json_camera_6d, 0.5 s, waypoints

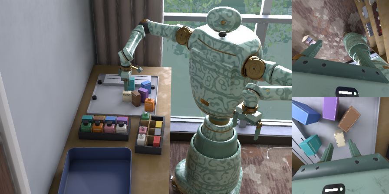R -112 -62 2273, 0 82 57, -12 57 -81, 47. L 457 156 1765, 0 82 57, -65 -43 62, 110. Base. Camera 1352, 0 -82 -57
{"right": {"position": [-0.112, -0.062, 2.273], "rotation": [0.993, 0.069, -0.100, -0.121, 0.569, -0.814], "gripper": 0.047}, "left": {"position": [0.457, 0.156, 1.765], "rotation": [-0.758, 0.374, -0.535, -0.653, -0.432, 0.623], "gripper": 0.110}, "base": [0.000, 0.000, 0.000]}

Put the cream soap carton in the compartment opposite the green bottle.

{"right": {"position": [-0.111, -0.023, 2.299], "rotation": [0.997, 0.047, -0.069, -0.083, 0.572, -0.816], "gripper": 0.047}, "left": {"position": [0.458, 0.156, 1.764], "rotation": [-0.758, 0.373, -0.535, -0.653, -0.432, 0.623], "gripper": 0.110}, "base": [0.000, 0.000, 0.000]}
